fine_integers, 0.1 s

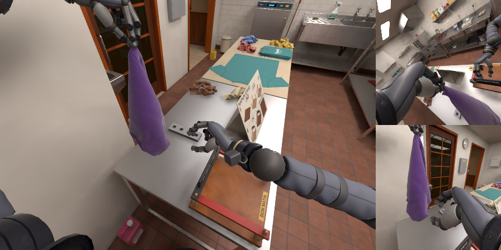R 438 78 311, 6 74 -67, 84 33 43, 32, tips 15 23 124, 24 70 126, 6 71 125, -10 40 66, -22 39 60. L 514 266 569, 16 -27 -95, -47 82 -31, 0, tips 13 -41 125, 24 -49 125, 6 -51 126, -10 -43 56, -22 -42 51. Base. Head 14 45. Camera 129 20 696, 69 17 -71, 24 -97 0
43849,7770,31139,-12722,-22606,-10432,3232,1522,2333,12418,2376,7048,12560,644,7083,12508,-998,4021,6616,-2163,3941,5951,51448,26561,56904,-7812,29187,-4691,0,1338,-4060,12493,2432,-4877,12521,608,-5062,12567,-1004,-4348,5572,-2180,-4169,5060,0,0,0,2446,7839

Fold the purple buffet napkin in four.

44000,7547,31136,-13378,-21445,-10306,3309,1494,2344,12455,2385,7002,12570,642,7101,12514,-999,4025,6670,-2124,3964,5960,50609,26046,57093,-5676,29891,-4815,0,1633,-5387,12052,2238,-4355,12318,559,-4466,12272,-1017,-4374,5553,-2143,-4169,5060,0,0,-1,2450,7836
